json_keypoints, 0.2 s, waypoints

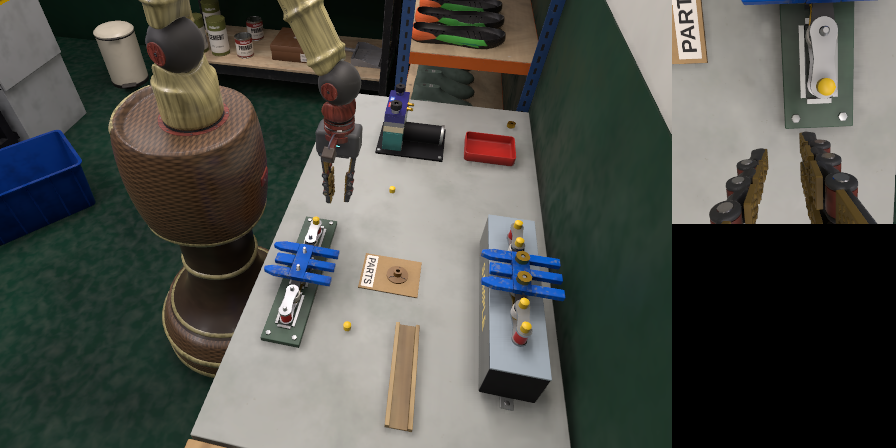R 441 -171 901, 0 -1 -100, -100 7 0, 27. Base. Camera 562 -970 1623, -11 69 -72, 99 16 0
{"arm": {"points": [441.0, -170.2, 1021.3, 464.3, -172.8, 901.2, 417.1, -169.7, 901.3]}, "base": [0.0, 0.0, 0.000]}

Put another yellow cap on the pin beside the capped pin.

{"arm": {"points": [475.2, -131.5, 1018.5, 503.3, -133.6, 898.6, 447.5, -130.0, 898.4]}, "base": [0.0, 0.1, 0.000]}
